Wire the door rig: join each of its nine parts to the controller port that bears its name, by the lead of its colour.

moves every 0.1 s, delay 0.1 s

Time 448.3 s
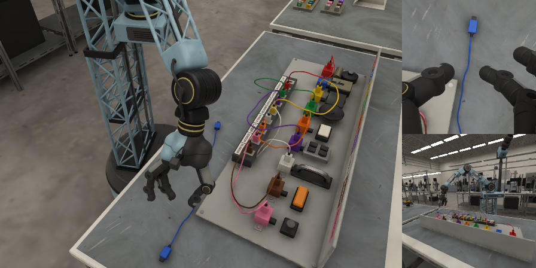C544 R485660358485593466407498536034t500468675i530567678m500524678r470566678e454525466

R483540473
R488529480499500500500
R492520488
R497509495
hold
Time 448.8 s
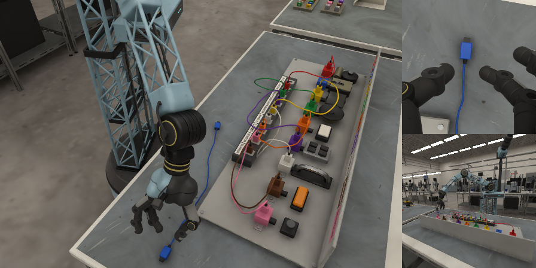C544 R478677347485593466408499539034t500468675i530567678m500524678r470566678e451542455

R501499500
hold
R500500499i500529496m500502500r500529496
R499503496500501499500t500504500i500558479r500558479
R498507492500502499500r500554479
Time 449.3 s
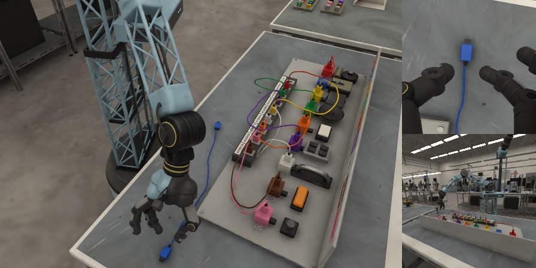C544 R478677346485593466408500538034t500468675i530580678m500525678r470580677e452543455

R498512489499503499500t500500501
R499515488499503499500t500501500i500509494m500494499r500509494
R499515492499502499500i500503498m500500501r500502498
R498514495t500503499m500497499
R499512498t500502500m500503500r500501499
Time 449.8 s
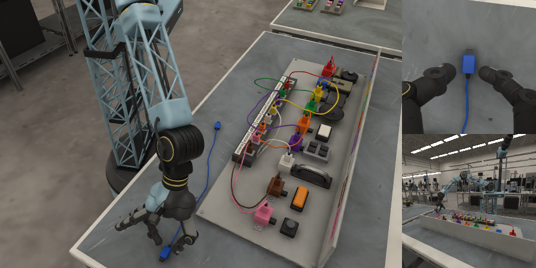C544 R477683341486593466409502542030t500470675i530624657m500524678r470624658e452550452

R500510500m500502500e498507496
R500507500
R499503500
hold
hold
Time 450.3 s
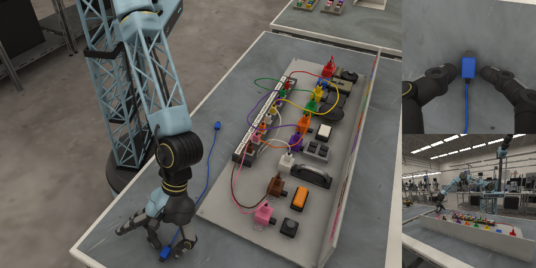C544 R477687341486593465409502542031t500472675i530625657m500526678r470625657e452553450

hold
R500500500
Rt500501500m500499500
Rt500504500m500496500
hold
Rt500504500m500496500
Rt500504500m500496500
